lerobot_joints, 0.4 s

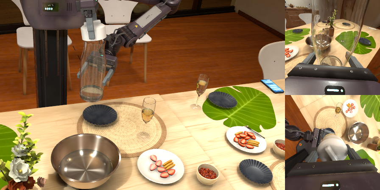R joints 149 5 -120 95 -50 44 -60, 471 60 376, 20 14 -97, 91 -39 13, 84. L joints 84 67 -120 132 15 -24 -109, 482 60 193, 71 -62 -34, -66 -75 0, 94. Torso joints 655. Camera 1494 -249 813, -75 39 -54, 39 91 13
{"right_j1.pos": 149.0, "right_j2.pos": 4.7, "right_j3.pos": -119.8, "right_j4.pos": 95.0, "right_j5.pos": -49.5, "right_j6.pos": 44.3, "right_j7.pos": -59.5, "right_grip.pos": 77, "left_j1.pos": 84.0, "left_j2.pos": 66.6, "left_j3.pos": -120.3, "left_j4.pos": 131.9, "left_j5.pos": 15.5, "left_j6.pos": -24.3, "left_j7.pos": -109.3, "left_grip.pos": 86, "t1.pos": 655.2}

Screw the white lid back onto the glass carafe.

{"right_j1.pos": 146.9, "right_j2.pos": 0.3, "right_j3.pos": -121.9, "right_j4.pos": 89.8, "right_j5.pos": -50.3, "right_j6.pos": 48.3, "right_j7.pos": -61.7, "right_grip.pos": 64, "left_j1.pos": 84.0, "left_j2.pos": 66.8, "left_j3.pos": -120.3, "left_j4.pos": 132.0, "left_j5.pos": 15.6, "left_j6.pos": -24.2, "left_j7.pos": -109.5, "left_grip.pos": 73, "t1.pos": 655.4}
